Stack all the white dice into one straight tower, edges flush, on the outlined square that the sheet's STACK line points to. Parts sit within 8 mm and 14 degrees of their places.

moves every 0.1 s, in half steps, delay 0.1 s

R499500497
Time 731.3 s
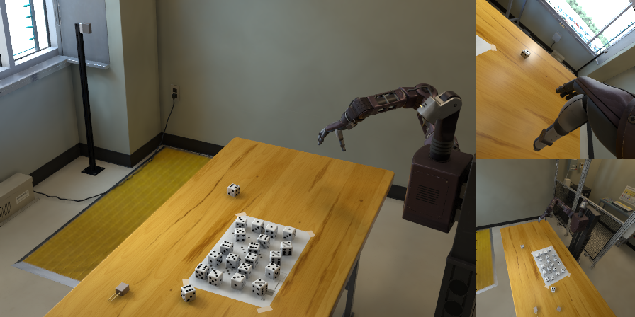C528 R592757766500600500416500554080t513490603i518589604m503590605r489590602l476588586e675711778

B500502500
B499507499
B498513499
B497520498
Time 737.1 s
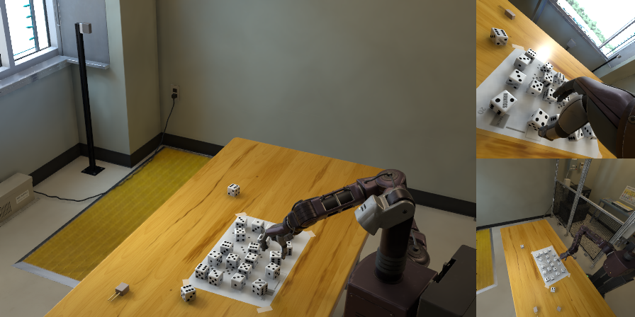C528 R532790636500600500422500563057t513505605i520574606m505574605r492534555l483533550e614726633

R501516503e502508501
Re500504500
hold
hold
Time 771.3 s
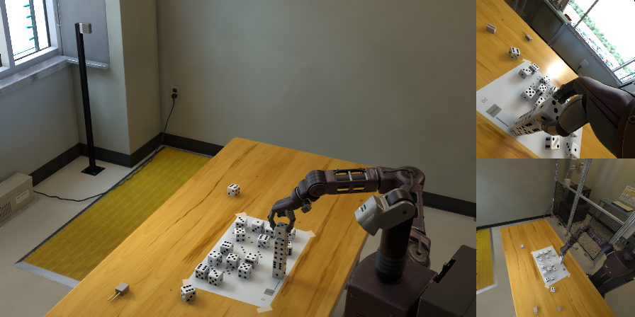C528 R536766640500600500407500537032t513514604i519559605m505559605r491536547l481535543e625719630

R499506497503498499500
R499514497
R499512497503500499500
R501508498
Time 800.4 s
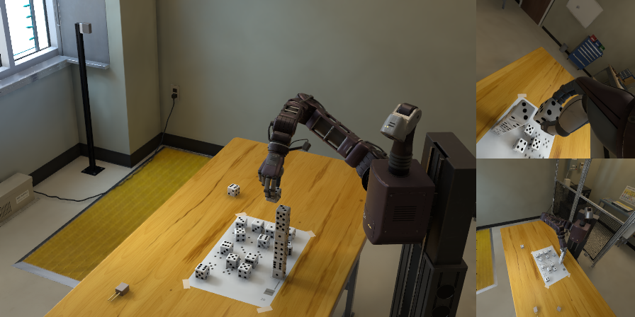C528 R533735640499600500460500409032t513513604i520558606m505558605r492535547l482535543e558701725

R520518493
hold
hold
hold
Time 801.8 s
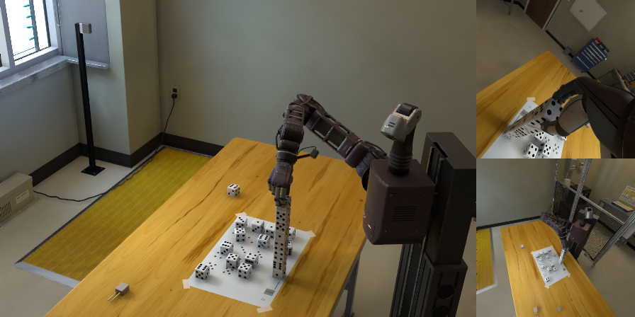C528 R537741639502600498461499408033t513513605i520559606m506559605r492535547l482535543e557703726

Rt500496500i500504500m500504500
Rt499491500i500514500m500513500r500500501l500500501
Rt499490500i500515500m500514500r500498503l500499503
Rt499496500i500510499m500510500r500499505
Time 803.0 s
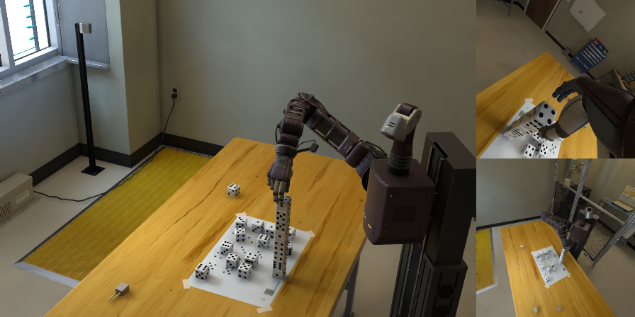C528 R533733640502600498462499408057t512504605i520574605m506574605r492534555l482533550e557702725

R422532525
R433564522502498501500e485538506
R447584516e487542507
R462592511501498503500e487546507
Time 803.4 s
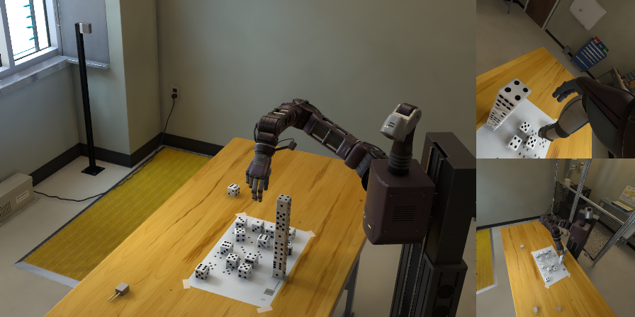C528 R517742645502600499463500407057t512504605i520574605m506574605r492534555l482533550e553710726

R469596510e486548504
R472598509501498503500e490546506
R470598508
R470596508501498503500
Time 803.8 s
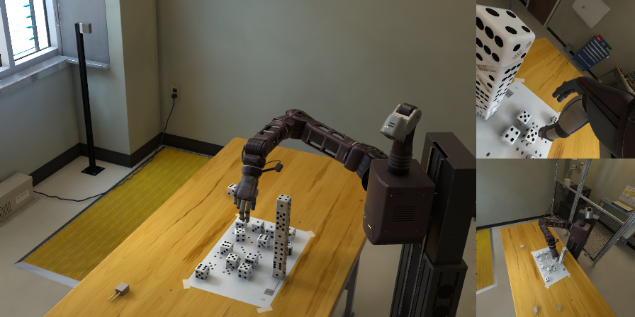C528 R510764648501600500465500406057t512504605i520574605m506574605r492534555l482533550e551721726

R472598509
R470598508502498501500
R470598508e487552486
R475586507499498502500e492544489
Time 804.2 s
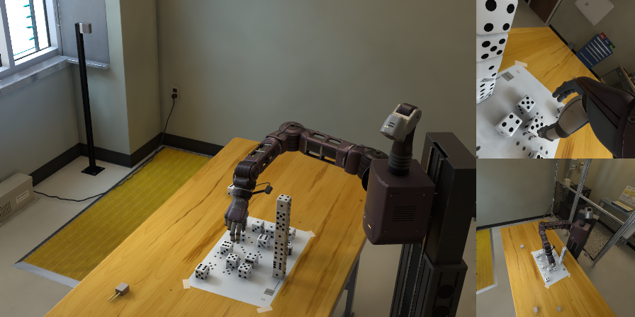C528 R503785650501600501466501406057t512504605i520574605m506574605r492534555l482533550e548733724

R485570506e494538490
R492544502e497522494
R497518501e497508496
Re500504500
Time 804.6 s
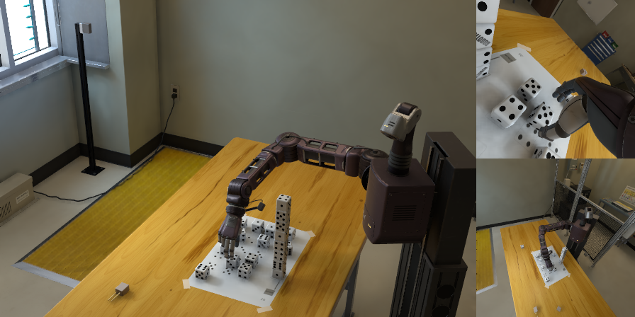C528 R499799651501600500467500406057t512504605i520574605m506574605r492534555l482533550e547738722

hold
hold
hold
R504520497t500504500i500494500m500495500
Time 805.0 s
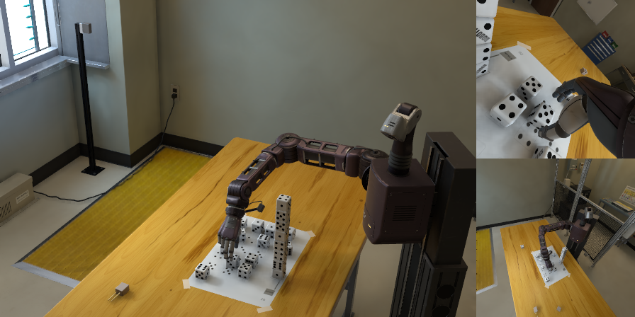C528 R499799652500600500467500406057t512504605i520574605m506574605r492534555l482533550e547739722

R504538497
R503536499502500501500t500504500i500494500m500495500
R501524498t500504500i500495500m500495500
Ri500495500m500495500
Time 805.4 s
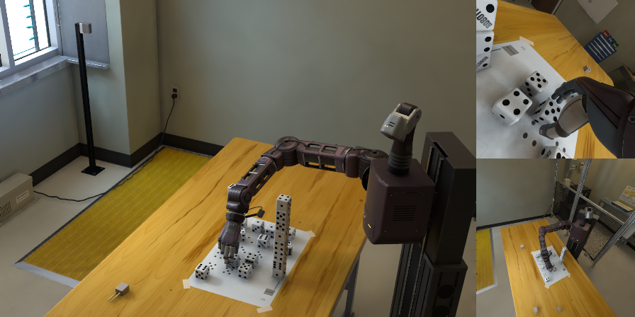C528 R499805652500600501467501406047t513508605i520568605m506569605r492534555l482533550e547742721

R501502498t500504500i500495500m500495500
Rt500504500i500495500m500495500
Rt500504500i500495500m500495500
Rt500504500i500496500m500495500
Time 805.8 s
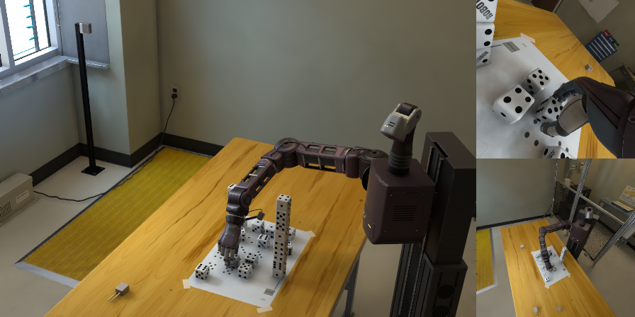C528 R499806651500600501467501406036t513513605i520562605m506562605r492534555l482533550e547743721

Rt500500499i499500500m500494500
Rt500506499i499499500m500498499
Rt501512498i499496499m499496498r500500498l500500498
Rt501518497i500493498m499494497
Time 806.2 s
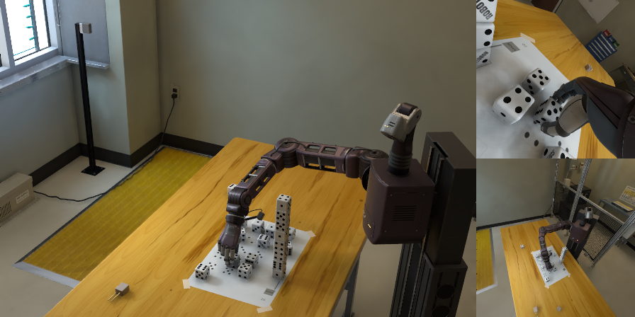C528 R499806651500600501467501406034t513513604i519560605m506560606r492534555l482533550e547743721

Rt501515498r500500497l501500498
Rt501516498i500492499m500492498l501500498
Rt501516497i499492499r500500498
Rr500500498l500500498
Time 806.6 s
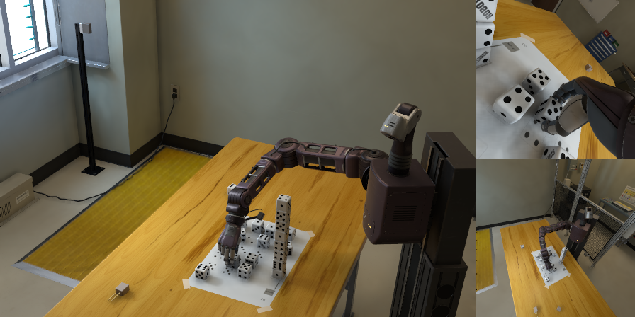C528 R499806651500600501467501406032t513515605i520560605m505560605r492534552l483533547e547743721

hold
Rm500492497r500500498l500500498
R503494499
R503476499r500500498l500501498
R504450497
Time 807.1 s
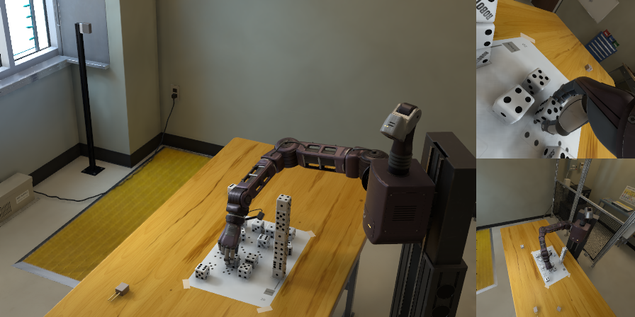C528 R499805652500600501467501406032t513515605i520560605m506560605r492534550l482533545e547742722

R505422496e503454511
R507406495r500501499l500501499
R517398494500502500500
R528400491
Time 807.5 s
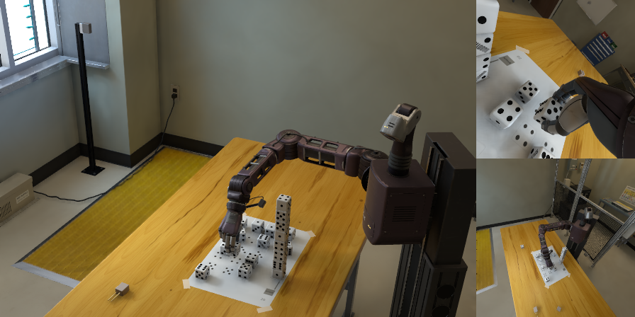C528 R500788651500600501466500406032t513515605i520560605m506560605r492534548l482534543e548732724

R531402490500502500500
R532404488r499501499e512446507
R533402486500502500500
R533402486501504498500
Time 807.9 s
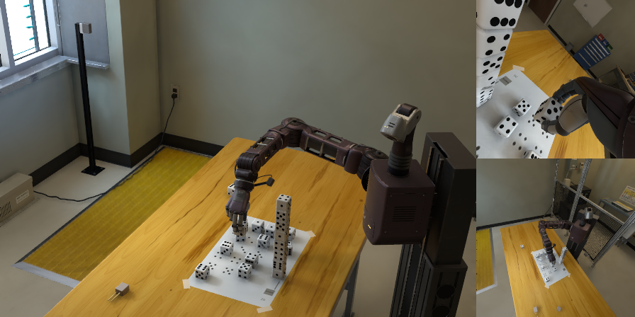C528 R507767649499600500465500406032t513515605i520560605m506560605r492535547l482535543e551720726

R532404488
R532402488500502500500
R535404487e515450494
R537406487500502500500e516448493
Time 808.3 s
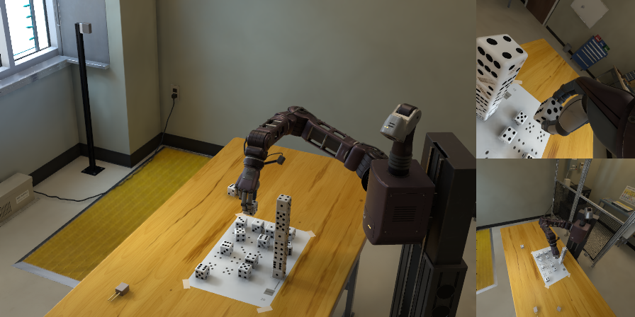C528 R514746647499600501463500407032t513515605i520560605m506560605r491535547l482535543e554710726

R544408483e517450491
R555420480501502498500e518454492
R571446476501502498500e520460497
R585472472500502500500e521468500
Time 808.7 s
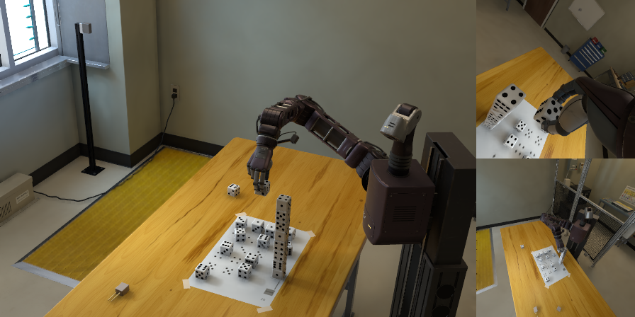C528 R524728643500600501461501408032t513515605i520560605m506560605r491535547l482535543e558700724

R568500476500502500500e514482503
R544518483
R520518493
R506508497
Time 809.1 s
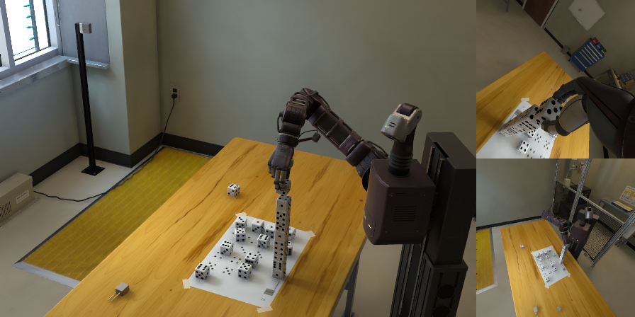C528 R537728639500600501460501408032t513515605i520560605m506560605r491535547l482535543e560697724

hold
hold
hold
hold
R499506497499500497500
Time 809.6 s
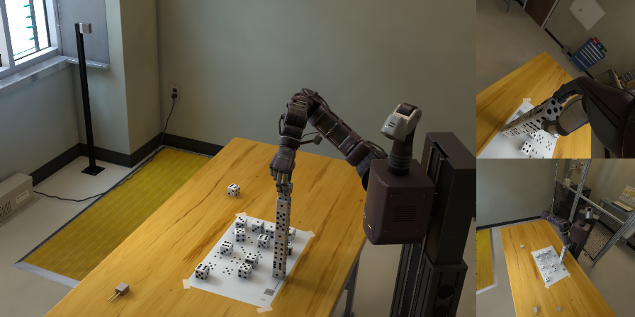C528 R537729639500600501460501408032t513515605i520560605m506560605r491535547l482535543e559697724

R497514496498500495500
R497514496
R499508497
hold
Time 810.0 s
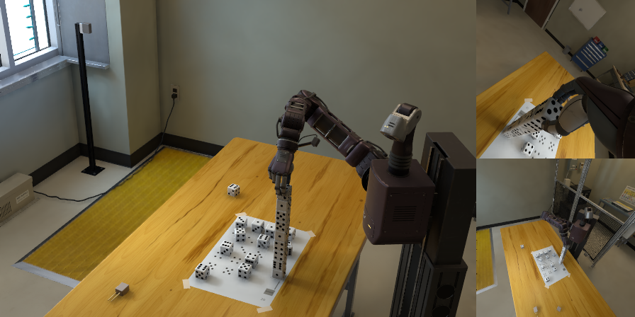C528 R536731639503600500460501408032t513515605i520560605m506560605r491535547l482535543e558699725

hold
Rt500515497m500493498r500501500
hold
Rt500512498i499494499m500494499
Rt500504500i500498500m500498500
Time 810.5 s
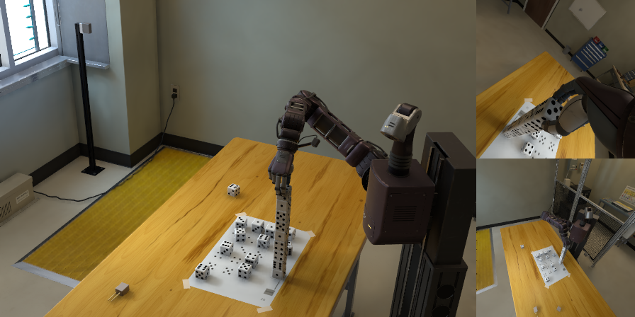C528 R536731639502600500460501408032t512515605i520560605m506560605r491536547l482535543e558699725

Rt501499500i500501500m500501500r500499500
Rt501497500i500503500m500503500
Rt501495500i500505500m500505500
Rt500488499i500513499m499513499r500498502l500499501
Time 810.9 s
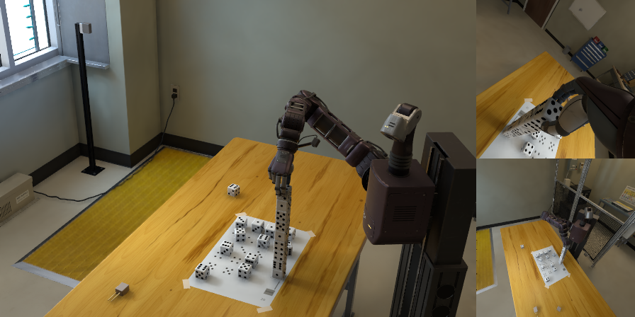C528 R536731639502600500460501408037t513512605i520562606m506562606r492535547l482535543e558699725

Rt500493500i500511500r500499505l500498504
Rm500507500l500499504
Rm500502500r500500503
Rr500500502
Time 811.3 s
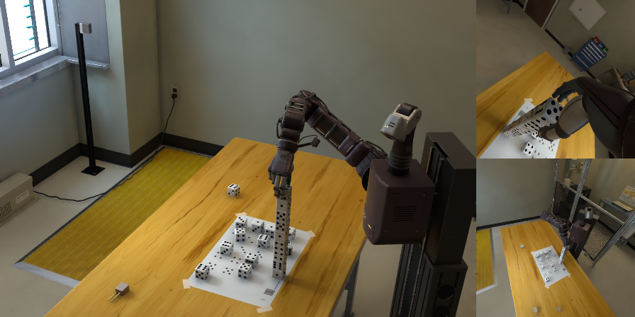C528 R536731639502600500460501408057t513504605i520574606m506574605r492534552l482533547e558699725

R502494497r500500502l500500501
R501474498l500500501
R494456499r500500502l500500501
R461456496l501500501
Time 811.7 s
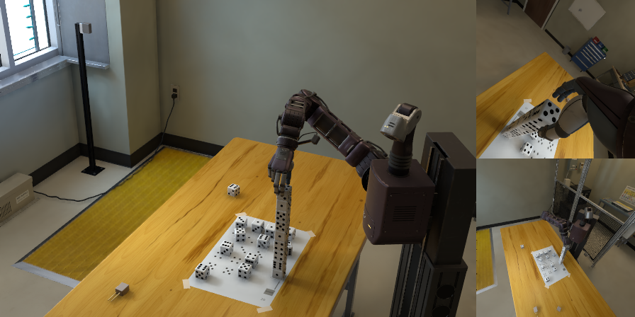C528 R536726639502600500460501408057t513504605i520574606m505574605r492534554l481533548e559698724

R423468494e482498471
R403486494l500500501e474506465
R398504493499502502500l500500501e469514462
R402526495e465524464
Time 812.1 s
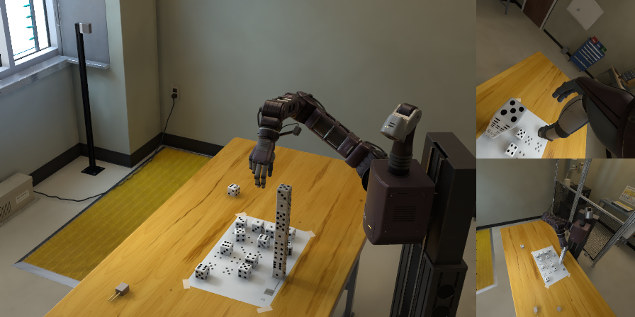C528 R516723638503600500460501408057t513504605i520574606m505574605r492534555l482533549e553699716

R408544496e466532467
R422566495
R438584495
R452594496
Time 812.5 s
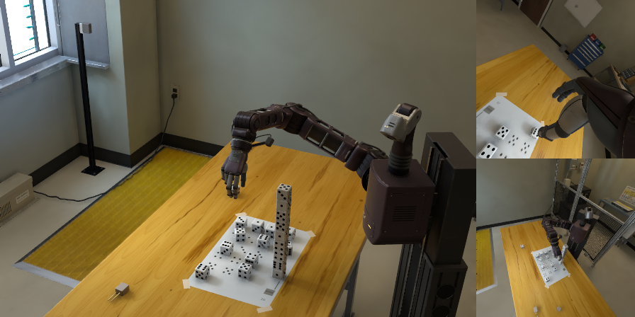C528 R499736638503600499460500408057t513504605i520574606m505574605r492534555l482533550e546707710

R460600498501502503500
R463600497e486548497
R465600497501500503500e484546488
R465598497501500503500e485552487
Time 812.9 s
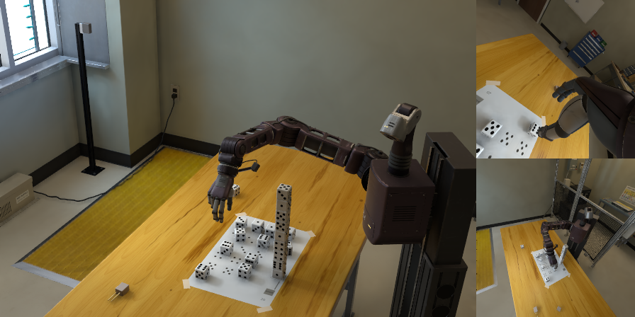C528 R490758638502600500459500409057t513504605i520574606m505574605r492534555l482533550e542718708

R463598496e486558483
R463598497e486558476
R463598497e487560470
R464596498
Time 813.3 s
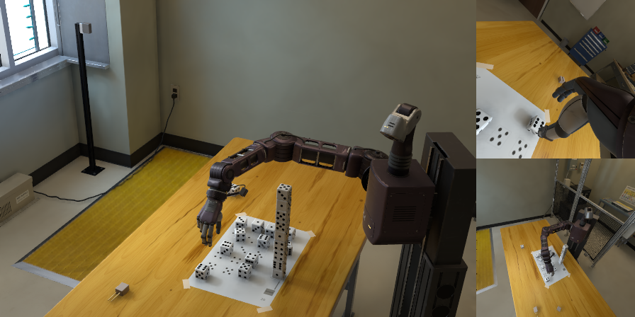C528 R481780637502600500459500409057t513504605i520574606m505574605r492534555l482533550e538731702

R465596497501502503500
R474582497
R486560497
R495530497
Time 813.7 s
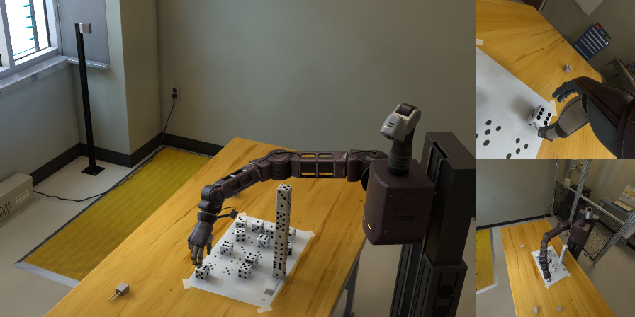C528 R475798637501600500459500409057t513504605i520574606m505574605r492534555l482533550e537743695

hold
R501500498499500502500
hold
hold
